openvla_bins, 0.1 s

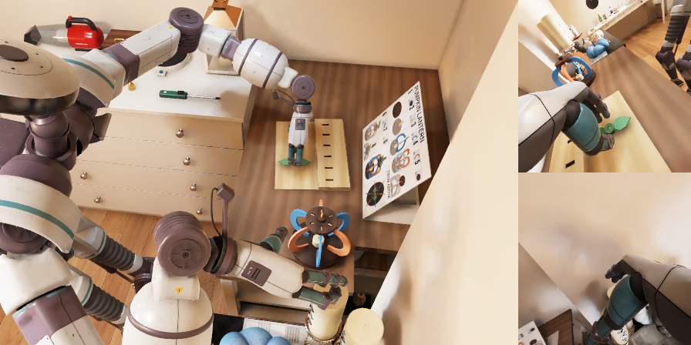R 91 159 797, 56 0 83, 67 58 -46, 119, tips 21 -14 152, 30 130 154, 6 130 155. L 131 -64 1572, 2 62 78, 4 -78 62, 36, tips 22 -30 153, 34 -86 154, 9 -86 154. Base. Camera 1253, -3 -62 -79

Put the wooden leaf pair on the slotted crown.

128 128 128 128 128 128 255 128 128 128 128 128 128 128 128 128 128 130 130 128 128 128 77 128 128 128 128 128 128 128 128 128 128 128 128
